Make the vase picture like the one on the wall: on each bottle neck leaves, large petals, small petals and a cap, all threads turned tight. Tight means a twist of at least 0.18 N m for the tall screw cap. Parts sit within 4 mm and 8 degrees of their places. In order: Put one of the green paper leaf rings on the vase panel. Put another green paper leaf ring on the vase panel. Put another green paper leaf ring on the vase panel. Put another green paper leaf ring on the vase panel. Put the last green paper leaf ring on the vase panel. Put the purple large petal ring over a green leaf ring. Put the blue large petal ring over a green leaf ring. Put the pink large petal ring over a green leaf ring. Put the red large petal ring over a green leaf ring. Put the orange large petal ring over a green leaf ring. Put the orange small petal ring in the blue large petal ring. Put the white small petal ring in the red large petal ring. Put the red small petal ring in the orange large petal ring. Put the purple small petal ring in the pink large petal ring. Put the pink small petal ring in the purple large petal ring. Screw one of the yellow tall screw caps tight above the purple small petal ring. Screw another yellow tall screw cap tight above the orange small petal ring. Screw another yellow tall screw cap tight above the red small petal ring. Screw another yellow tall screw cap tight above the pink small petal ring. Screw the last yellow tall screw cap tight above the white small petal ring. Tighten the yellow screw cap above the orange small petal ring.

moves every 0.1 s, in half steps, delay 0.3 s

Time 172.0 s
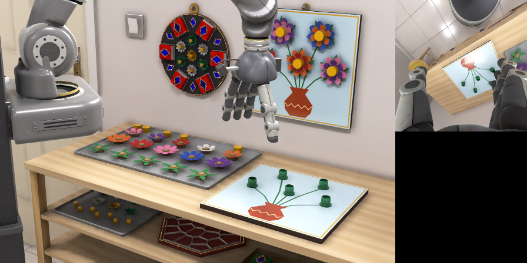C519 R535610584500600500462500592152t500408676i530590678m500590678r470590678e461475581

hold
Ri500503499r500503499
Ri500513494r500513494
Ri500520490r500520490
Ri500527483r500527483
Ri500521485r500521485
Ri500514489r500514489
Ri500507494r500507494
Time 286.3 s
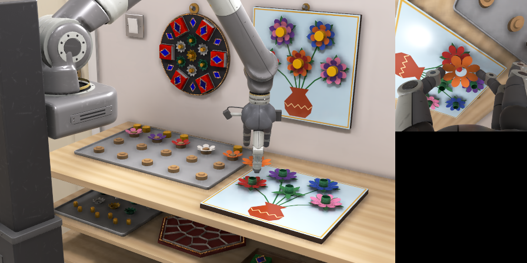C519 R548660648500600503509497600071t500451676i530615665m500546678r470614665e490511629

R543522466
R529526476500502500500e520530492
R515522486500502500500e512524502
R506518496501502498500
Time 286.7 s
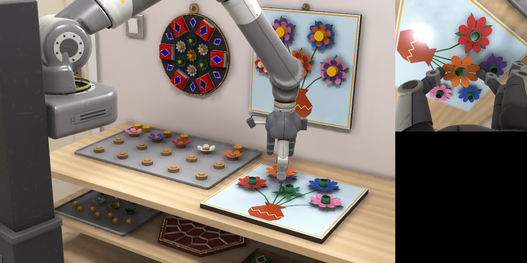C519 R563662635500600502511498599071t500451676i530615665m500546678r470614665e499517621

hold
R498502499
hold
hold
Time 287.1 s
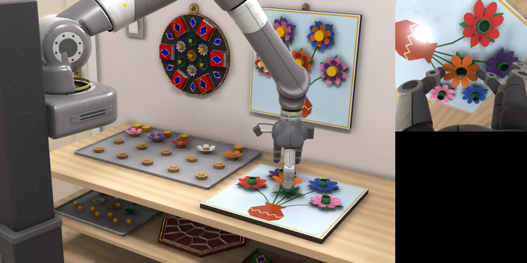C519 R566667633500600502512498599071t500451676i530615665m500546678r470614665e502523620

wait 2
R504504499
R507506498
R509508499
R508506501
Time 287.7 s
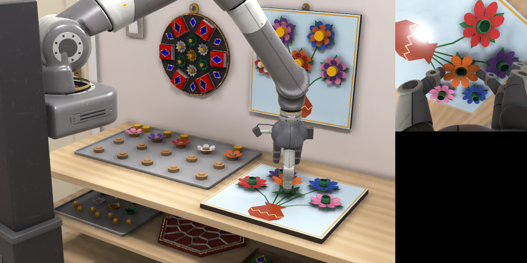C519 R566667633501600502512498599071t500451676i530615665m500546678r470614665e502523620

R504506501
R500508500500502500500
R500508500
R500508500500500500500
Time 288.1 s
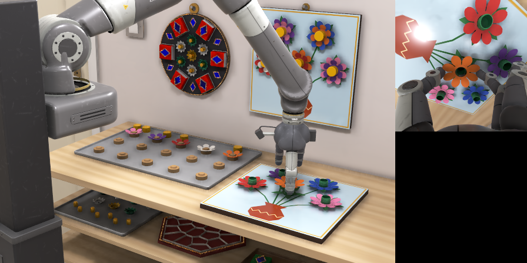C519 R568669633501600502512498599071t500451676i530615665m500546678r470614665e503525620

R500508500
R500506500
hold
R500500500
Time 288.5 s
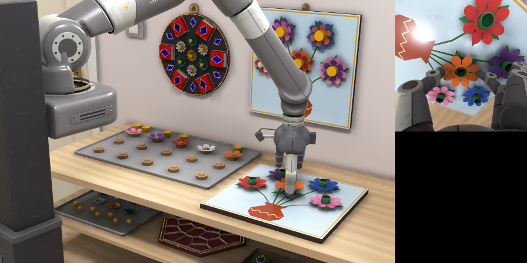C519 R568671633501600502513498599071t500451676i530615665m500546678r470614665e504526620

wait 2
Rt500501500i500502499m500499500
R500500500t500499500i500501500m500499500
Rt500498500m500502500
Rt500497500m500503500
Rt500496500m500504500
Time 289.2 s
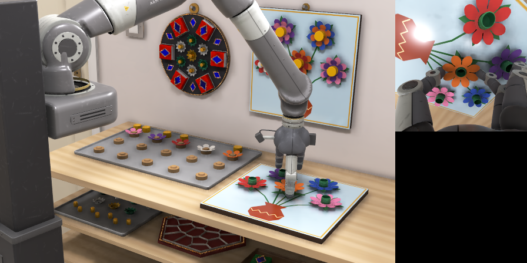C519 R568671633501600502513498599072t500451676i530616664m500546678r470614665e504527620

Rt500494500i500503498m500507500r500503498
Ri500506495r500507495
Rt500497500i500507494r500507495
Ri500506494r500506495
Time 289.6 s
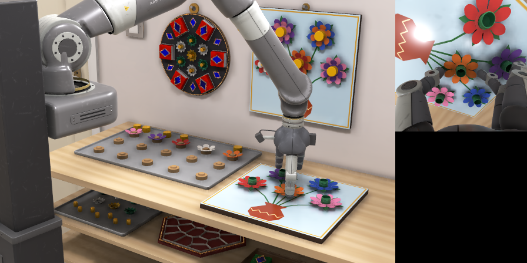C519 R568671633501600502513498599078t500448676i530615665m500549678r470614665e504527620

Ri500504496r500505496
R500496500i500503497
R500488500
R500476500
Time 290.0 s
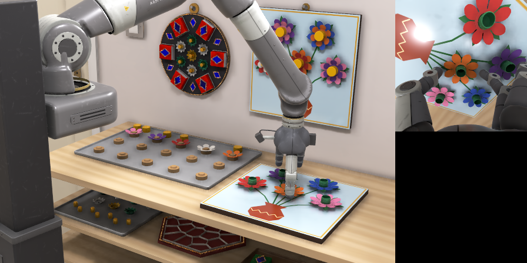C519 R568671633501600502513498599086t500444676i530622659m500554678r470621659e504527620

R499462502
R489458520500496500500
R477460545500490500500
R469472568499482502500
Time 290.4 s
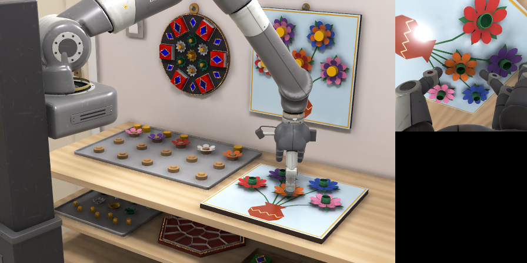C519 R568667633501600502513497599086t500444676i530624657m500554678r470624657e503525620

R463486580499474502500
R461496584500470500500
R459498583500470500500
R459500585500470500500
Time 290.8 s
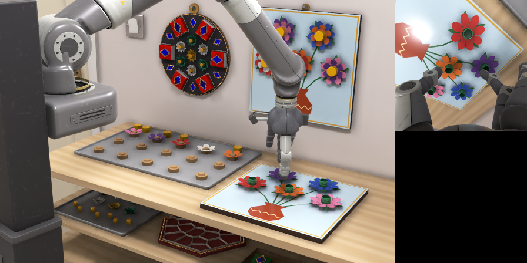C519 R563660644500600503502497600086t500444676i530624657m500554678r470624657e498518623

R461500586500470500500
R461500586500470500500e473510542
R459500583500470500500
R459500585500472500500
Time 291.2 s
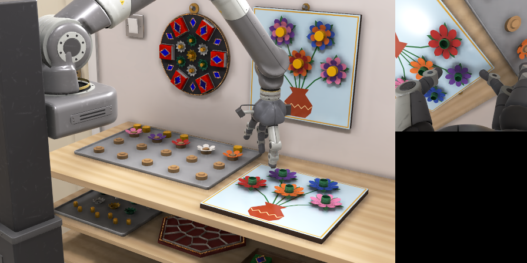C519 R554660663500600502479498598086t500444676i530624657m500554678r470624657e493518631

R459500585499472502500
R461500584500470500500
R461504586502470501500
R463510580502470501500
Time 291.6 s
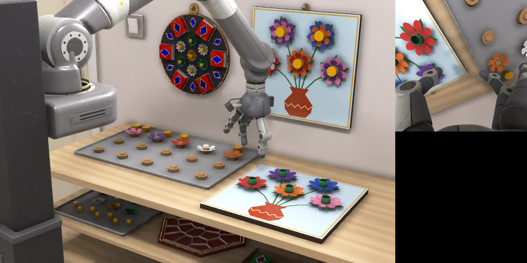C519 R544659682499600502457498590086t500444676i530624657m500554678r470624657e488521639

R468518571502470501500
R473526556502470501500
R484532537502470501500
R491530520502474501500
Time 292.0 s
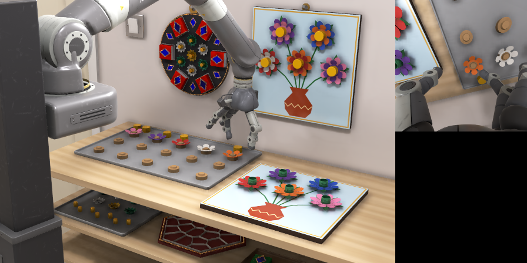C519 R536661701498600502437497577086t500444676i530624657m500554678r470624657e484526646

R496524507502482501500
R499514502501490498500
R500504500501496498500
hold
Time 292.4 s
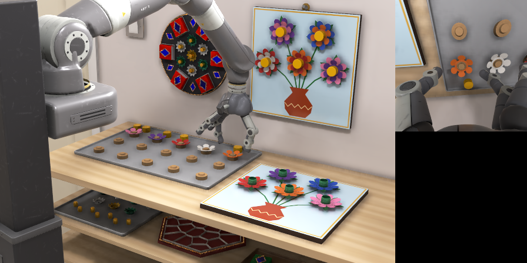C519 R532668708497600502422496562086t500444676i530624657m500554678r470624657e484535650

hold
hold
Rt500508500m500492500
Rt500502500m500498500
Rt500503500i500497503m500496500r500496504
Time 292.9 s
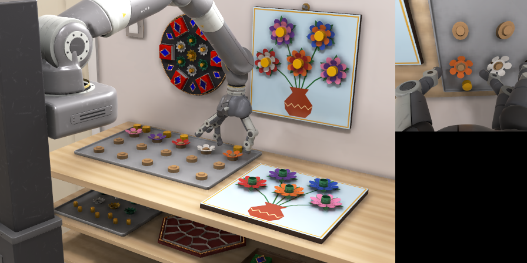C519 R532669708498600502420497560086t500444676i530624657m500554678r470624657e484536650

Rt500505500i500501500m500495500r500501500
hold
Rt500505500m500495500
Rt500501500m500499500r500501499
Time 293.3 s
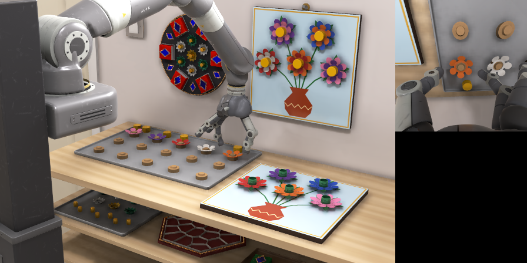C519 R532669708498600502420497560078t500448676i530623658m500549678r470623658e484536650

Rt500502500i500498502m500496500r500499500
Rt500503500i500499500m500498500r500501499
Ri500499501m500496500r500501499
Ri500501499m500499500r500504496
Ri500504496r500505496
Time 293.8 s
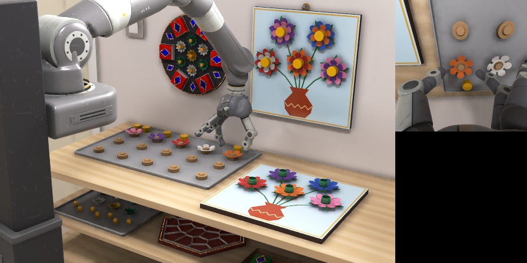C519 R532669708498600502420497560069t500452676i530625657m500544678r470622659e484536650

R500504500i500503497
R500508500i500503497
R500512500r500501499
R500516500499498502500
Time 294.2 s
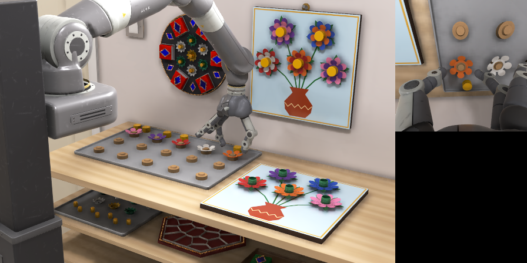C519 R532669708498600502420497560064t500455676i530623659m500542678r470622660e484536650

R500522500
R500522500
R500520500
R498516499
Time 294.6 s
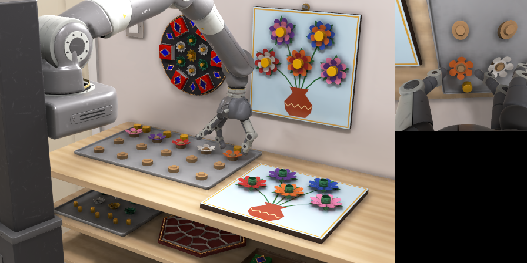C519 R532671708497600502420497559064t500455676i530622659m500542678r470625657e485538650

R500510500
hold
hold
hold
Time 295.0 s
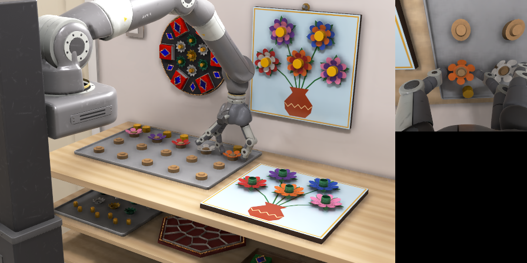C519 R532676708497600501419496559064t500455676i530622659m500542678r470625657e486542651

Rt500505500i500502498m500495500
hold
Rt500505500m500495500
Rt500505500i500503497m500495500
Rt500505500m500494500
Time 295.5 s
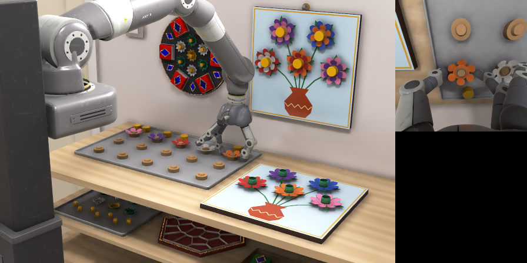C519 R532676708497600502419496559060t500457676i530622660m500540678r470625657e486542651

Rt500501500m500498500
Rt500502500i500502498m500496499r500496503
Rt500502499i500500499r500494505
R500496500t500503499i500499500m500495499r500493506
R500490500r500494505
R501478498
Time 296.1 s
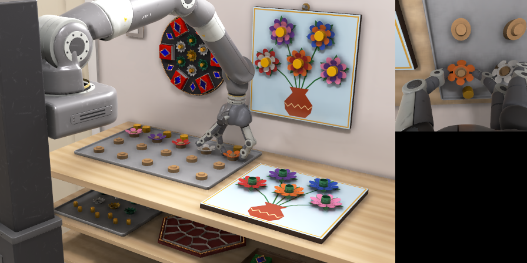C519 R532676708497600502419496559052t500461676i530620661m500536679r470624658e486542651

R501464498
R508452490500502500500i500504496r500498501
R520444477500504500500e499456485
R540448456500506500500e508458475
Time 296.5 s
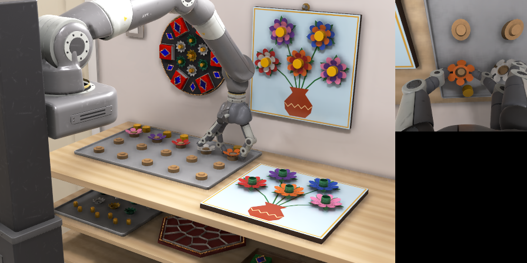C519 R532674708497600502419496559051t500461676i530614666m500535678r470616664e485540651

R557460437500508500500
R569476426499512502500
R573490421499512502500
R573500421500510500500
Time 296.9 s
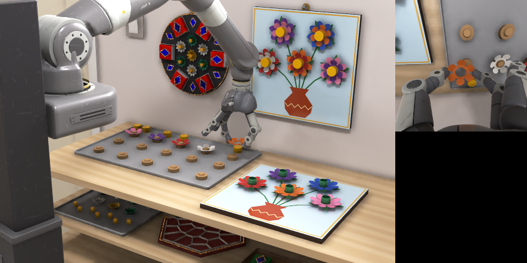C519 R537663703497600502421497561051t500461676i530613667m500535678r470614665e486531647

R571502420500510500500
R573500419500512500500
R575500422500512500500
R573500421498510499500
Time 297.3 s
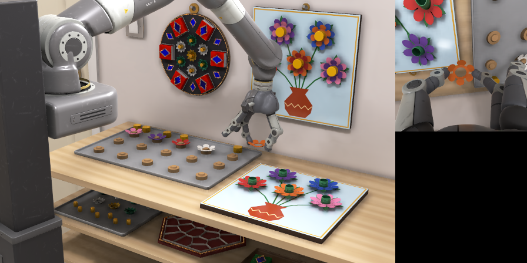C519 R553659686497600503427496568050t500461676i530613667m500535678r470614665e494528637

R571500420498510499500
R573500421501512498500e532524462
R575502420501512498500e529530463
R567506425500510500500
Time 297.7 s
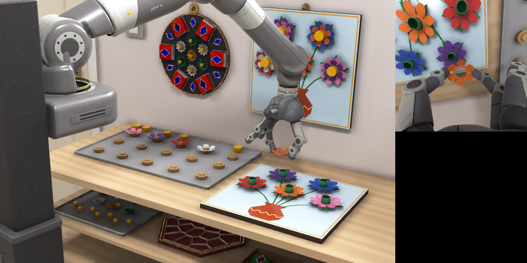C519 R569660668497600502433496574050t500461676i530613667m500535678r470614665e502532627

R557512437500510500500
R546520450499512497500
R532526467499512497500
R517526480500508500500
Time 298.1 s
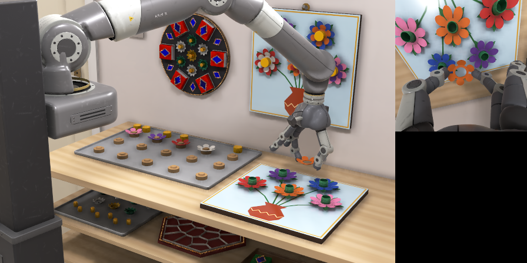C519 R585660651497600503439496579050t500461676i530613667m500535678r470614665e509539618

R507522492500506500500
R503514497501504498500
hold
hold
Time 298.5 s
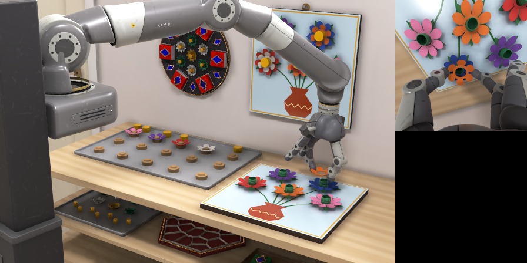C519 R593665642497600503446496584050t500461676i530613667m500535678r470614665e513547614

hold
hold
hold
hold
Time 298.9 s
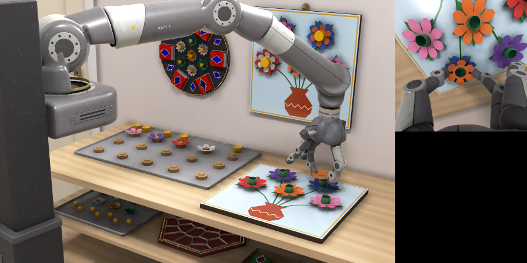C519 R593667642498600503447496585050t500461676i530613667m500535678r470614665e513549614

R499498502
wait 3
R504504501
R505506504500502500500
R505508504
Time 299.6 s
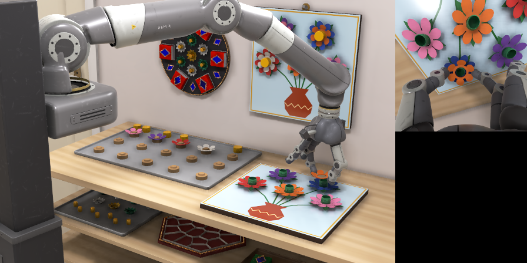C519 R593667642498600503447496585050t500461676i530613667m500535678r470614665e513548614

R507508504
R505508504
R502508501
R500508500
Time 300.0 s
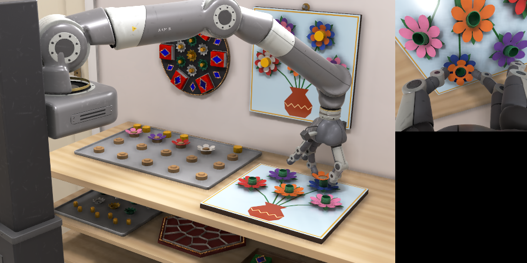C519 R594668643498600503448496585050t500461676i530613667m500535678r470614665e513551614

R500508500
hold
R500502500
hold
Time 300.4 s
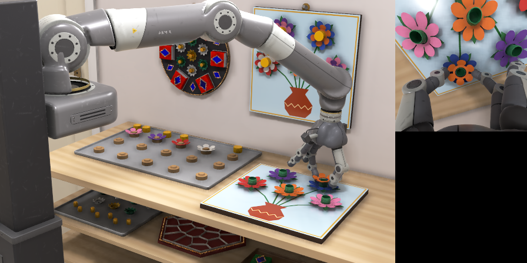C519 R595670643498600503448496585050t500461676i530613667m500535678r470614665e513554614

hold
hold
Rt500502500i500505496
Rt500501500i500502498m500499500
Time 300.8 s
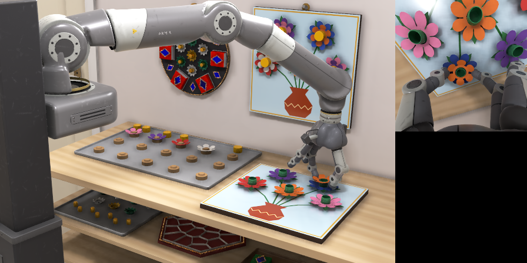C519 R595671643498600503448496585050t500461676i530613667m500535678r470614665e513554614

Rt500499500i500501500m500501500
Rt500498500m500502500
Rt500496500m500503500
Rt500495500i500499500m500504500
Rt500493500i500505496m500509500r500504497
Ri500509493m500507500r500507495
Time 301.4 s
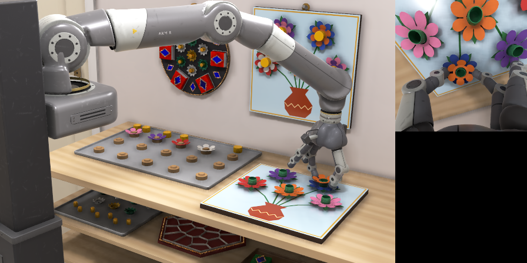C519 R595671643498600503448496585053t500460676i530613667m500536678r470614665e513554614

Ri500510492r500508494
Ri500507494r500506495
hold
R500494500i500502498r500502498
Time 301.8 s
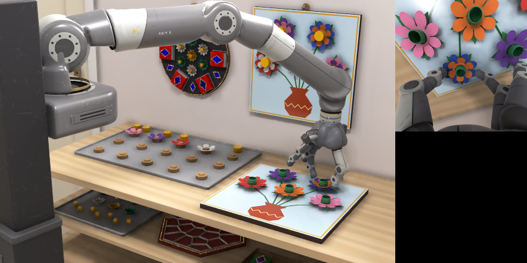C519 R595671643498600503448496585066t500454676i530619662m500544678r470619661e513554614

R500484500
R497470501i500501499r500501499
R494458504
R478458522
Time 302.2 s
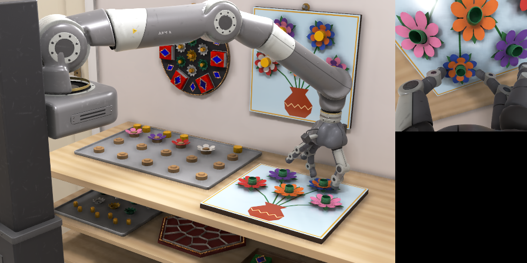C519 R595670643498600503448496585068t500453676i530624658m500544678r470624658e513554614

R456466542
R438478559
R427490568
R422496571499502502500
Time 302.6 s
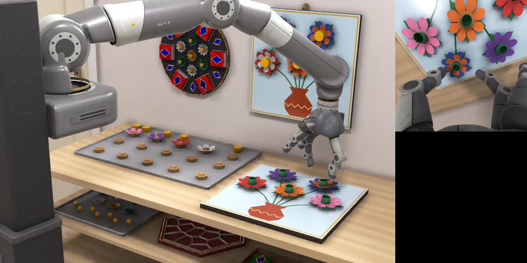C519 R591662646499600503448496585068t500453676i530624657m500544678r470624657e512545615

R421498573
R423500573e458472551
R423500573e458476549
R421500573
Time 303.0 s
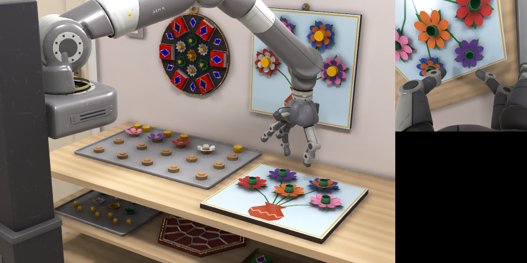C519 R575659662498600503449496586068t500453676i530624657m500544678r470624657e505534624

R423500573
R423500573
R421500573500502500500
R421498573
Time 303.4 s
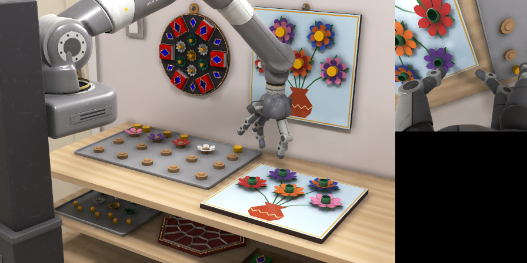C519 R557659678498600503449496586068t500453676i530624657m500544678r470624657e496527634

R421500573
R423500573
R423500573
R423502573e450508542
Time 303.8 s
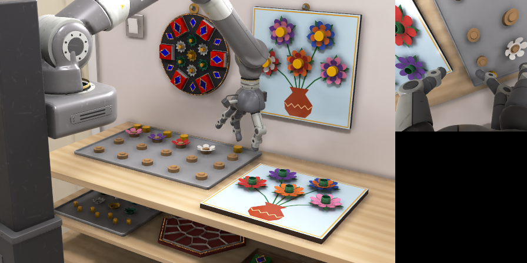C519 R540659695498600503450497586068t500453676i530624657m500544678r470624657e486525643

R423504571
R430512563
R444520553500502500500
R460528537
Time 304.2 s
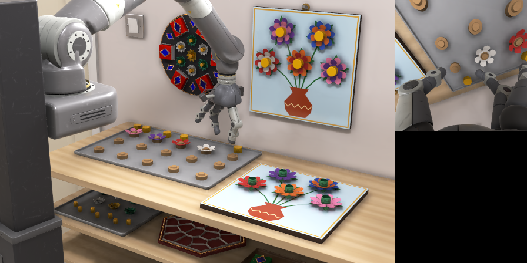C519 R522660711498600503450497586068t500453676i530624657m500544678r470624657e476525652

R475532525
R485528512
R495522503
R500512500
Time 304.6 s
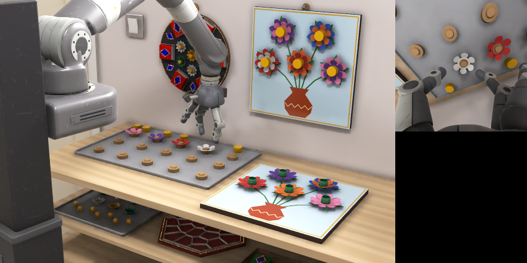C519 R511665722498600502451497587068t500453676i530624657m500544678r470624657e468530659

hold
hold
hold
hold
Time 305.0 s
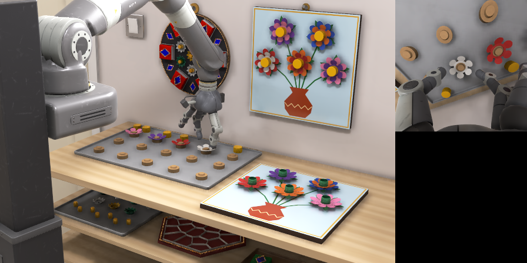C519 R510669723498600503451497587068t500453676i530624657m500544678r470624657e468534661

R500504500t500502500m500498500
R500510500i500498502m500496499r500498502
R500516500i500501500m500498500r500501500
R500518500t500503500i500498502m500496500r500498502
R500520500t500501500i500501499m500501500r500500499
R500522500m500501500r500501499
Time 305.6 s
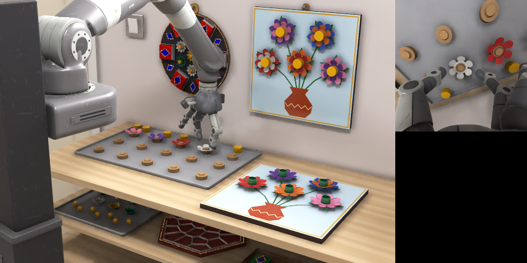C519 R510670723498600503451497587066t500454676i530624657m500543678r470624657e468535661

R500518500r500505496
R502512501
Rr500502498
R501502498
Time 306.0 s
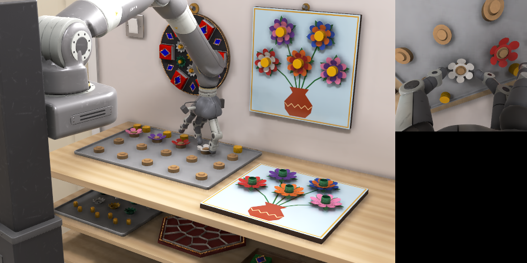C519 R510675723498600503451497587063t500455676i530624657m500542678r470621661e469538662

hold
hold
Rt500504500m500496500
Rt500505500m500495500
